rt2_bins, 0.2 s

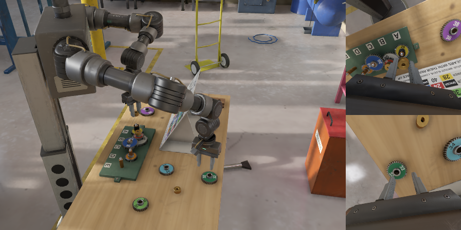R 530 -407 71, -1 0 -100, -80 60 1, 44. L 291 -41 138, 0 0 -100, 84 54 0, 28. Base. Camera 204 -1325 988, 17 81 -56, 97 -22 -2

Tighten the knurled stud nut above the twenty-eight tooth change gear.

0 137 119 121 128 127 127 153 126 125 126 128 128 129 255 128 128 128
